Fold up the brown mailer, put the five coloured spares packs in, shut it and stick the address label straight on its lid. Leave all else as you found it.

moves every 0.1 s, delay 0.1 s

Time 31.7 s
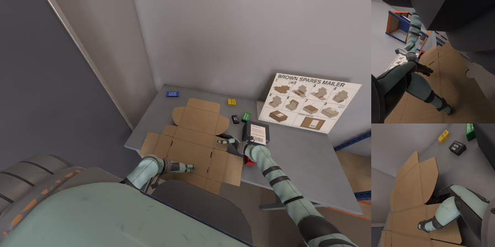C554 R544652335402510519521556580061t513503604i518576605m504576605e591614237 L496662296523595522403524499080t513510603i518411604m503410605e420618231 E522552

R495504501 L500498499
L500496499
R500499499500500500500 L500494500
L500491500
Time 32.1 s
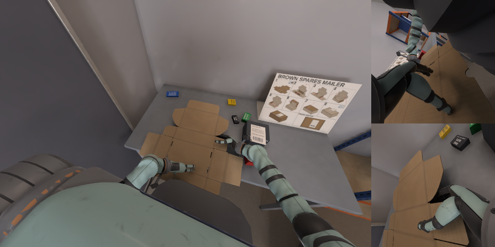C554 R542653336402509518520557580061t513503604i518576605m504576605e589615239 L496661296523595522403524499080t513510603i518411604m503410605e420618231 E522552

L501487504502501500500t501499500
L502482509506502501500t499501500e502502505
L504483517513504502500e505504508
L506489526521507504500e505506513
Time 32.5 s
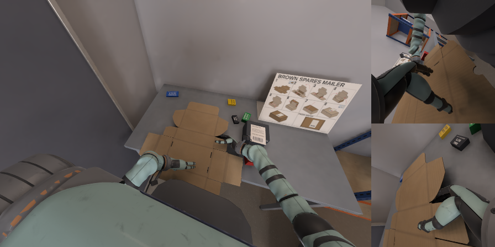C554 R542654336402509518520557580061t513503604i518576605m504576605e589615239 L497655299522594527403523503080t514509604i518411604m503410605e420619233 E522552

L507494531526508505500
L507496533528508506500
L506501529525507505500
L504510521518506503500
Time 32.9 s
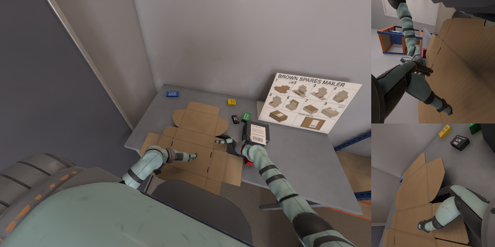C554 R542653336402509518520557580061t513503604i518576605m504576605e589615239 L500653314521579558403510521080t513510603i518411604m503410605e421621240 E522552

L502516512511504502500
L500516504505501501500e501500501
L499513499
L499511498
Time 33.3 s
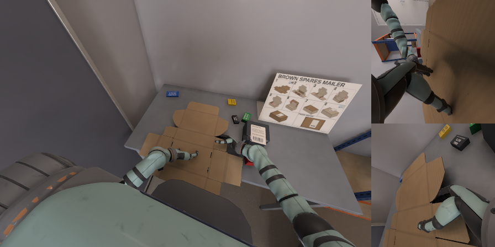C554 R542654336402509518520557580061t513503604i517576605m504576605e589615239 L501659319522570568404504526080t512510603i517411604m503410605e421622244 E522552

Ri501499501 L499509499
Ri501497501 Lt504500500
hold
Lt506500500
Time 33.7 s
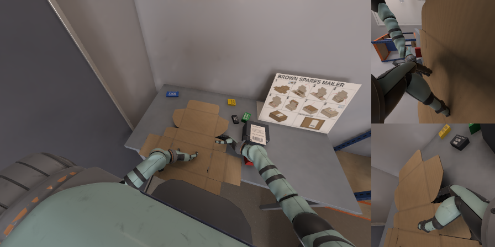C553 R542654336402509518520557580062t513503604i517578605m504576605e588615240 L501662319521570568403504526080t509511603i515411604m503410605e421621245 E522552

Ri502495500 Lt507500501i504500500
R499492499502496499500 Lt508500501
R497482496505488496500i502495500 Lt509500501
R496478495508482495500 Li505501501
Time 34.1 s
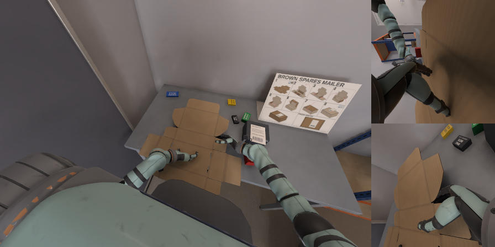C553 R542652335401510513517556581062t513503604i517577605m504576605e589614240 L501661319522570568404505526080t509511603i515410604m503410605e421621245 E522552

R496481494510478495500i502494501 Lt510499500
R497484494512477496500 Lt510499501
R497487495512476495500 Lt510499500i506500500
R497489495512476494500 Lt510498501
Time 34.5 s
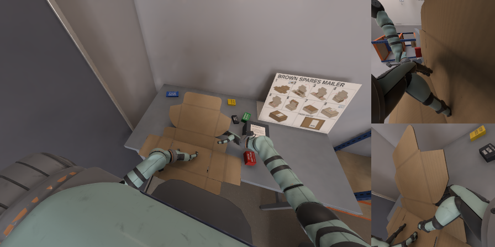C554 R541645332403518484492542591061t513502604i518576606m504576605e591611245 L501662319521570568404504526080t511511603i517411604m503410605e420621244 E522552

R498491494512477494500i501495500 Lt510498500
R497492494512478494500i501496500 Lt511498500i505500500
R497492495513477494500 Lt512498500
R497493495513477495500i501498500 Lt510497501
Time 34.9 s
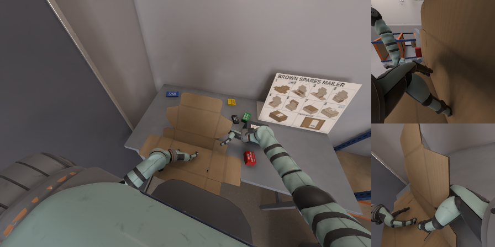C554 R541642329416532457464527589060t513503604i518573605m504576605e590605255 L501661319522570568404504526080t512512602i518411604m503410605e420621244 E522552

R496494494513478495500 Lt511497501
R495495494514478496500i501499500 Lt509497501
R494496494515477497500t500501501i500499500 Lt510496501i504499500
R494497494515477496500
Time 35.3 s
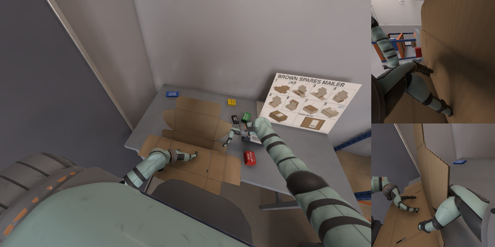C554 R541641326435548440437511577061t512502604i519575605m504576605e586599265 L501661319522570568404504526080t513512602i518412605m503410605e420621244 E522552

R493497494514478496500 Lt509495501i504498499
R492499493513477495500t501502500 Lt507494501
R490502492512477493500t501502500 Li504498499
R488506490512477492500t501502500i500500501 Lt507493502i504497499
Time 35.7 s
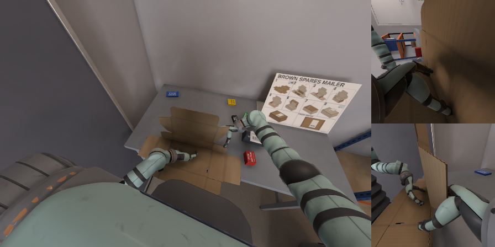C554 R539642324459564435416500553060t512503605i518574605m504576605e580594271 L501661319521570568404504526080t513512602i518412605m503410605e420621244 E522552

R488511487513478492500 Lt503492502
R490512485512482494500t500499500 Lt502492502
R493512484509488496500t500499500 Lt505493502
R499504494502499499500i500501500 Lt505494502
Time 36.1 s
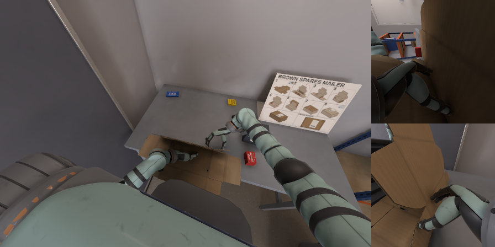C554 R536647319484578440404502527059t513504605i518574606m504576605e578595272 L501662319521570568403505526080t511510602i518410604m503410605e421621244 E522552

R508488510492511503500i500501499 Lt502494501
R512482518486519505500 Lt505495501
R512487515484524507500i500500499
R511493509484528507500 Lt505497500
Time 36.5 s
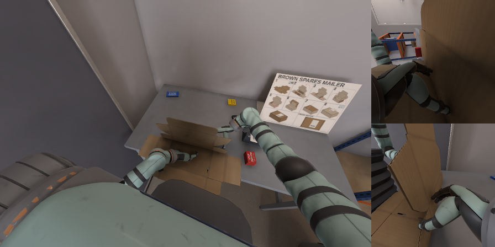C554 R538643323469569435410502544060t513503605i518576605m504576605e578593273 L501662319521570568403505526080t511509602i518410604m503410605e421621244 E522552

R509499506484529506500 Lt506497500i504500500
R509506503486530505500
R510513500487531504500
R513517496491532501500e525527454
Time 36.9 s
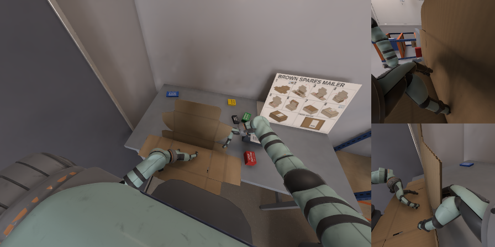C554 R541644326436551442437510577060t513503605i518575605m504576605e584599266 L501662319522570568404505526080t511509602i518410604m503410605e421621244 E522552

R517520493496533495500
R521520489498533492500 Lt502497501i504500500
R525518486497533492500
R521512489498525495500 Lt506498501i504500500
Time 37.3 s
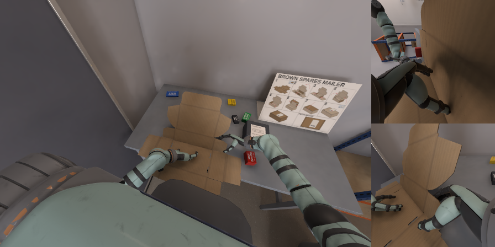C554 R549652324420554474482519596060t513503605i518575605m504576605e595609245 L501661319522570568404505526080t511509602i518411604m503410605e420621245 E522552

R510504495500512498500 Lt505497501
hold
hold
hold
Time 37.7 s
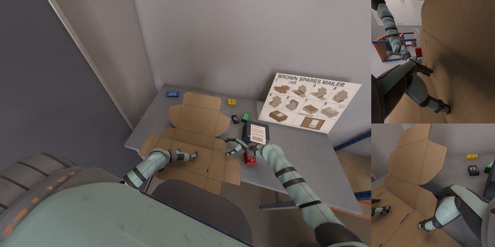C553 R553655322419557488499520598060t513503605i518575605m504576605e598611234 L501661319522570568404505526080t511509602i518412604m503410605e420621245 E522552

R500499499 Lt504498500
Lt506498500i504499499
Lt504498500
Lt506497501
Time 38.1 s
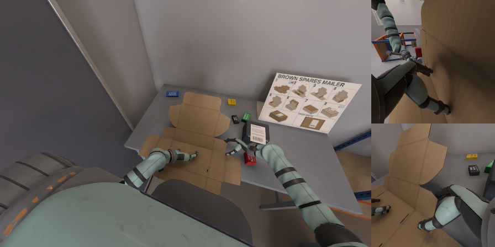C553 R553655322419557487499520598060t513503605i518575605m504576605e598611234 L501661319522570568403505526080t511509602i518412604m503410605e420621245 E522552

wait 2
Lt502497501
Li504498499
Lt506497501
Lt504498501i505498499
Li505498498
Li505497498
Li505496498
Lt506498501i505496498
Lt506498500i505496497
Li505495497
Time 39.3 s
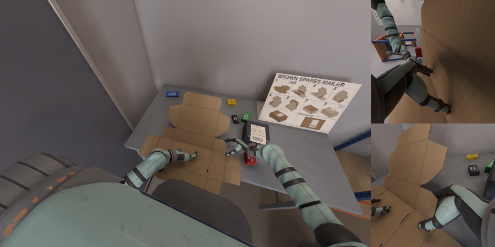C554 R553655322419557487499520598060t513503605i518575605m504576605e598611234 L501661319522570568403505526080t511508602i518411604m503410605e420621245 E522552

Li505495497
L500503499t505498501i505495497
Li505495497
Li505495497
Lt504498500i505494497
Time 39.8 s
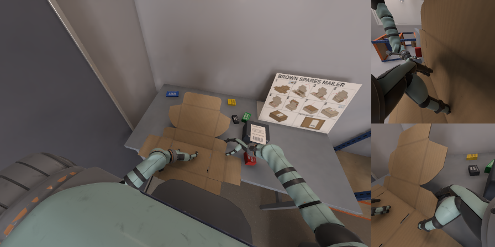C554 R553655322419557487499520598060t513503605i518575605m504576605e599611234 L501661319521570568403505526080t511508602i518411604m503410605e421622244 E522552

Li505494497
Lt506498500i505494496
Lt505498501i505494497
Lt505498501i505494497
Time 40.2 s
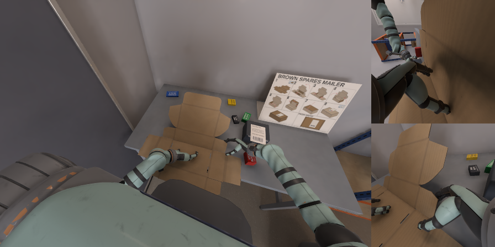C554 R553655322419557487499520598060t513503605i518575605m504576605e599611234 L501661319521570568403505526080t511508602i518410604m503410605e421621244 E522552

Lt506498501i504494497
Lt504498500i504494497
R498497497502500499500 Li504494497
R494492488507500495500 Lt506498500
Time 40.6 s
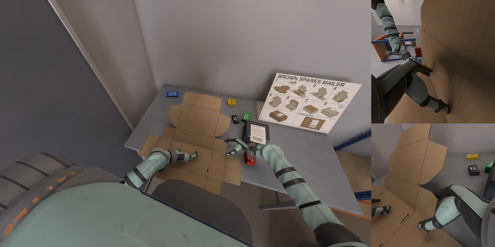C554 R553655322419557488499520598060t513503605i518575605m504576605e599611234 L501661319521570568403504526080t511508602i518409603m503410605e421621244 E522552

R490487480512501490500
R484485479514502488500 Li504495497
R479486482512502486500i500499501e490510472 Lt505498501i504495497
R474488486509502482500e479514481 Li504495497
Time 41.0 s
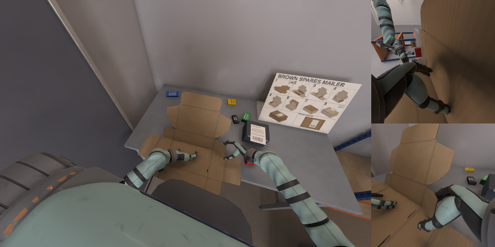C553 R548650315429570500503503600060t513503605i517576605m504576605e600613223 L501661319521570568403504526080t511508602i518409603m503410605e421622244 E522552

R471491490506503479500e470517489 Lt504498501i504496497
R470495495504504478500e462519496 Lt506498501i504496497
R470498500503504478500e457518502 Li504496497
R471502504502504480500
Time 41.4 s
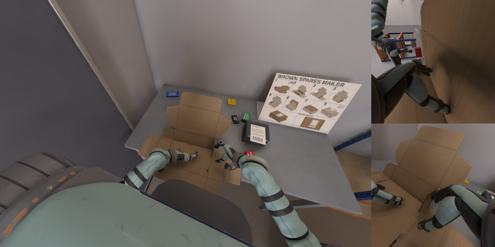C553 R536648311454588511507492599060t513503605i517576606m504576605e587620217 L501662319521570568403504526080t511508602i518409603m503410605e421621245 E522552

R473505508501505482500i501499500
R475509512500505483500e468505519
R479511515500505484500e478500525 Li504496498
R485511516500504486500e480499523
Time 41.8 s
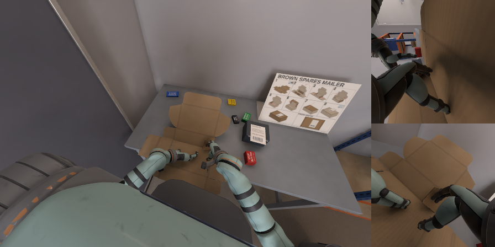C553 R526651316480597515512487598060t513503605i518575606m504576605e571625222 L501662319521570568403504526080t511508603i518408603m503410605e421622245 E522552

R490507512499503490500 Li504497498
R498492502499500497500e499499507
R504479493500498504500i500501500e520497503
R507474489500498507500i500501499e529495502 Li503497498
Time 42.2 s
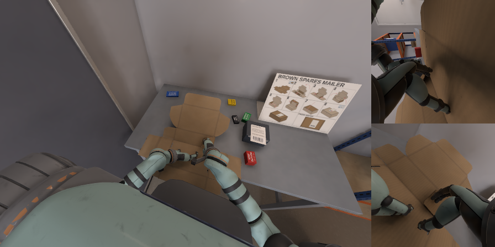C554 R524651318490598515513486598060t513503605i518574606m504576605e566624228 L501661319521570568403504526080t511508603i518408603m503410605e421622244 E522552

R507474489500498507500e524496499 Li503497498
R507473490500497507500 Li503497498
R506476491500498507500i500501500 L500499499i503497498
R503487495 L498490500497499501500i503497498
